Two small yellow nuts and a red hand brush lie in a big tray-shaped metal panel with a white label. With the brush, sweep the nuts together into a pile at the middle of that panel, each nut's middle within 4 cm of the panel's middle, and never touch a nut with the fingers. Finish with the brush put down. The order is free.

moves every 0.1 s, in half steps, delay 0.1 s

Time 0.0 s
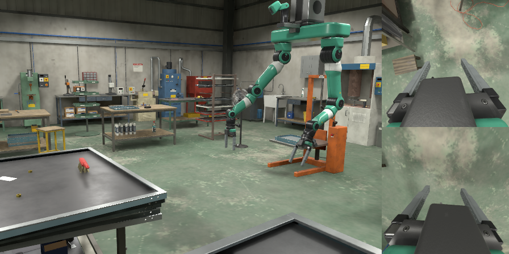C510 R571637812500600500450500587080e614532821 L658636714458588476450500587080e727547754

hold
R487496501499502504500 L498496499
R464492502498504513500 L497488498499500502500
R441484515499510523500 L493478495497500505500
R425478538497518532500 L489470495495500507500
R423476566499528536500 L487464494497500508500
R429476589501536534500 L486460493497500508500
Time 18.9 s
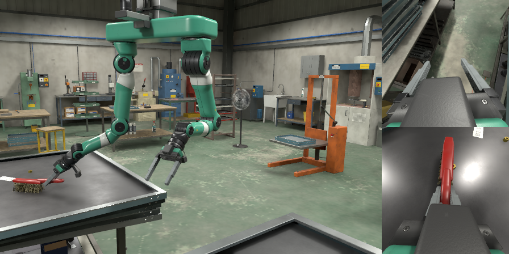C510 R318644642430571512518500598022e412568643 L468602532461566436414500552080e523559624

R516496586502510501500
R517498585502512501500
R518496580499510502500
R517498577501510503500
R519498571502510501500
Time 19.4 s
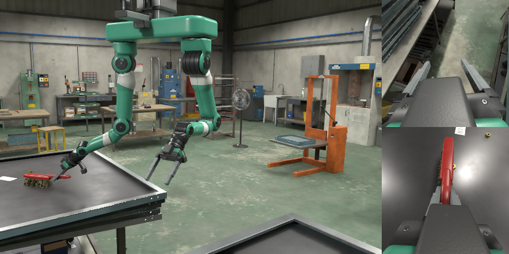C510 R321643659431571517524501597022e416568644 L468602532461566436414500552080e523559624

R515498563502508501500
R510496548502506501500
R504490522
R497482498
R493464475
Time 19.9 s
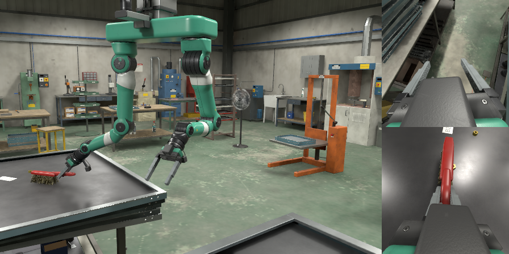C510 R323643669432571520529500596022e417569645 L468602532461566435414500552080e523559624

R489450466
R489446466
R491454474
R494470484
R497484493
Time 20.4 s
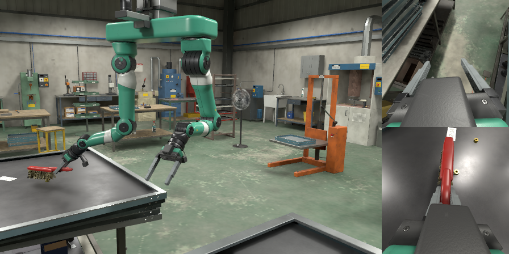C510 R322634663432571520529500596022e420569644 L468602532461566435414500552080e523559624

hold
hold
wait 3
B497498502
B492495504
B485491508
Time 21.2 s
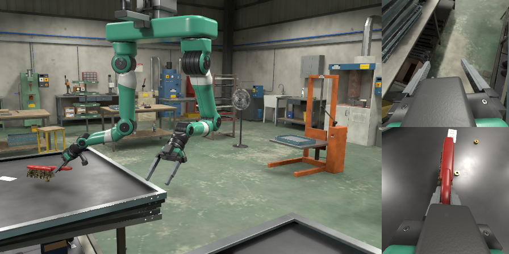C510 R322633662432571520529500596022e420569644 L468602532461566435414500552080e523559625

B479487512
R499498502 B473483515
B467479518
B462475521
B457472525
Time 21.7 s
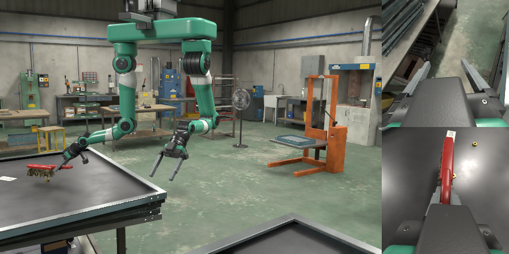C510 R319633669431570517524500597022e419569655 L471602545464566434412500548080e522559640

B453469527
B448467529
B445464531
B442461533
B439459535
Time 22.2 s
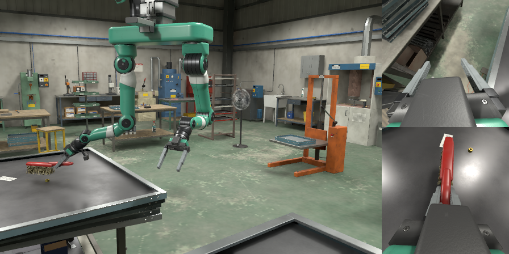C510 R314633684430570511515500599022e414569680 L477602576470566431408500539080e518559675

B437458536
B435458537
B435457537
B434456538
B435456538
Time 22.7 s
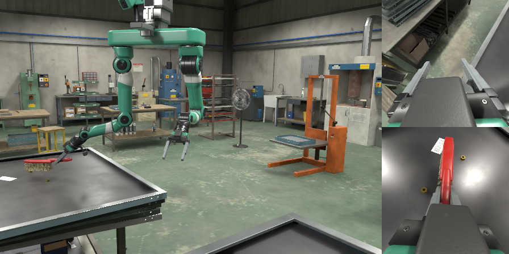C510 R304633703429571502503500600022e404569711 L479602616479566428404500527080e508559719

B435457537
B437458536
B439460534
B442461533
B444464531
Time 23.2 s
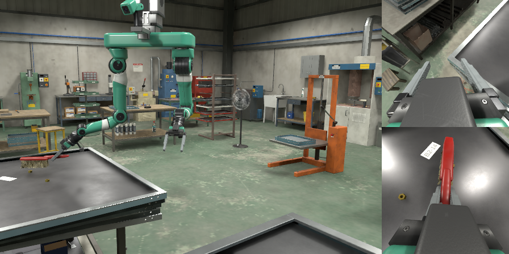C510 R291633721429570493490500599022e389569742 L476602657489566426401500515080e492559763

B448466530
B452469527
B457472525
B462475522
B467479519
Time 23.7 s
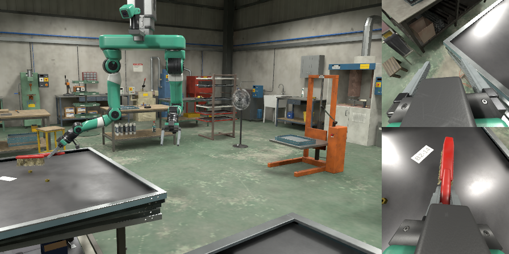C510 R280633734430570486480500598022e376569764 L470602688496566425400500505080e475559795

B473483515
B479487512
B485490508
B491494505
hold
